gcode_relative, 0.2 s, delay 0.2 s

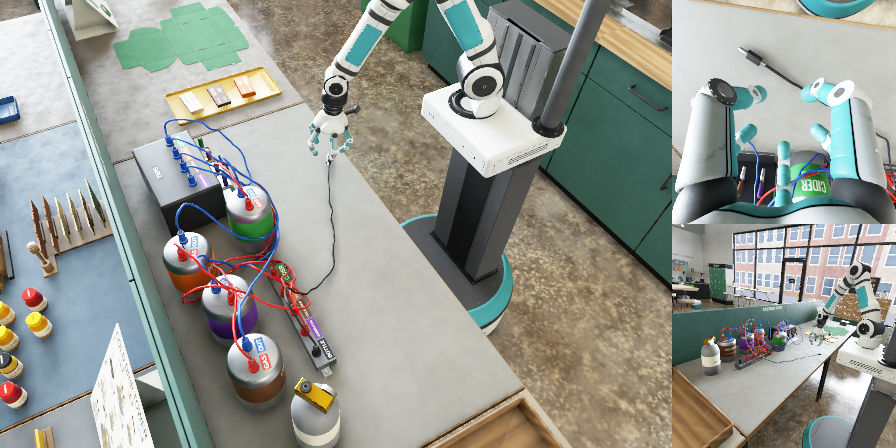R 444 -201 141, 11 -4 -99, 74 67 5, 74, tips 0 -45 146, 43 -14 146, 27 37 146, -26 36 146, -43 -14 146. Base. Camera 1008 910 1285, -30 -56 -78, -88 47 0

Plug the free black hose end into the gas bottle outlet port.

G91 G1 X-1.6 Y-3.7 Z-14.7 A0.5 B1.3 C0.6 S74.7
